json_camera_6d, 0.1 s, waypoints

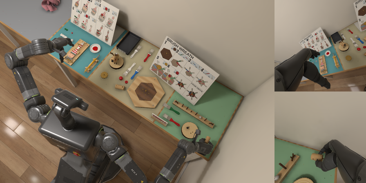R 434 311 1323, 36 -16 92, 84 47 -25, 11, tips 15 29 124, 15 65 125, 7 45 63, -10 41 57, -22 41 51. L -406 -224 1222, 0 37 93, -37 86 -34, 96, tips 15 12 123, 21 -106 124, 4 -106 125, -13 -107 122, -28 -104 102. Base. Camera 1419, 0 -38 -93
{"right": {"position": [0.434, 0.311, 1.323], "rotation": [0.396, -0.867, -0.304, 0.844, 0.474, -0.251], "gripper": 0.011, "thumb": [0.015, 0.029, 0.124], "index": [0.015, 0.065, 0.125], "middle": [0.007, 0.045, 0.063], "ring": [-0.010, 0.041, 0.057], "little": [-0.022, 0.041, 0.051]}, "left": {"position": [-0.406, -0.224, 1.222], "rotation": [0.930, 0.341, -0.140, -0.368, 0.864, -0.345], "gripper": 0.096, "thumb": [0.015, 0.012, 0.123], "index": [0.021, -0.106, 0.124], "middle": [0.004, -0.106, 0.125], "ring": [-0.013, -0.107, 0.122], "little": [-0.028, -0.104, 0.102]}, "base": [0.000, 0.000, 0.000]}

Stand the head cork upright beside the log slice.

{"right": {"position": [0.436, 0.310, 1.322], "rotation": [0.370, -0.917, -0.151, 0.876, 0.399, -0.272], "gripper": 0.000, "thumb": [0.016, 0.041, 0.121], "index": [0.016, 0.053, 0.122], "middle": [0.007, 0.045, 0.063], "ring": [-0.010, 0.040, 0.058], "little": [-0.021, 0.041, 0.051]}, "left": {"position": [-0.405, -0.225, 1.222], "rotation": [0.930, 0.340, -0.140, -0.368, 0.862, -0.348], "gripper": 0.096, "thumb": [0.015, 0.012, 0.123], "index": [0.021, -0.106, 0.124], "middle": [0.004, -0.106, 0.125], "ring": [-0.013, -0.107, 0.122], "little": [-0.028, -0.104, 0.102]}, "base": [0.000, 0.000, -0.001]}
